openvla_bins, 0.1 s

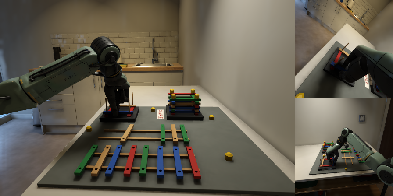R -122 52 721, 4 97 26, 11 -26 96, 0, tips 20 43 148, 21 70 150, 9 54 75, -14 52 67. Base. Camera 284, -2 -96 -26

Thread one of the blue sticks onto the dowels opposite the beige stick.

128 128 128 128 128 128 0 128 124 129 127 132 129 128 128 128 128 128 128 128 128 128
